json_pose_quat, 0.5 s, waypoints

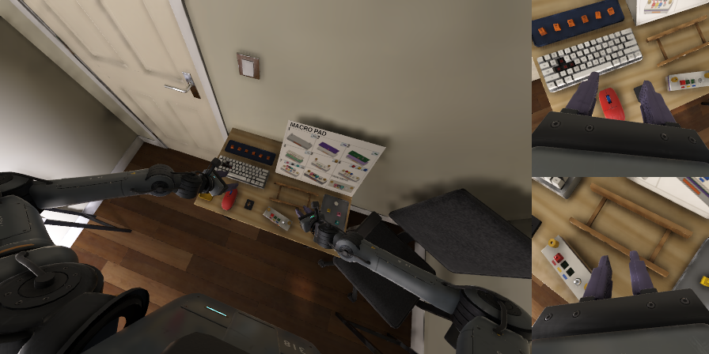R 411 -85 85, 45 42 -79, 68 -73 0, 28. L 405 250 201, 51 -29 -81, -50 -87 0, 60. Base. Camera 213 19 902, 34 12 -93, 34 -94 0
{"right": {"position": [0.411, -0.085, 0.085], "rotation": [0.121, -0.880, -0.345, -0.304], "gripper": 0.028}, "left": {"position": [0.405, 0.250, 0.201], "rotation": [0.079, 0.919, -0.245, 0.299], "gripper": 0.060}, "base": [0.000, 0.000, 0.000]}

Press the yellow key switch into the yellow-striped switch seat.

{"right": {"position": [0.470, -0.215, 0.069], "rotation": [0.022, -0.942, -0.062, -0.329]}}
